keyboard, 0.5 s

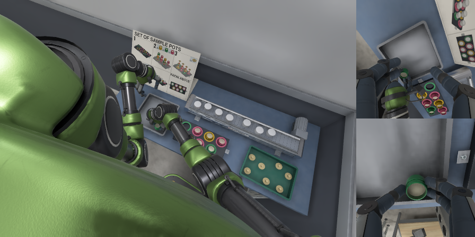R -116 887 373, -1 100 0, 90 0 -44, 32, tips 0 -25 145, 12 24 146, -12 25 147. L -144 725 502, 0 100 -1, 85 0 53, 53, tips 0 35 145, 12 -34 147, -12 -35 146. Base. Camera 928, 0 91 42, 100 0 0

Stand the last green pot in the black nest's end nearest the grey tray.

R> d58 r25 w1 e1 x15 index 0 -1 0 middle 0 -1 -1
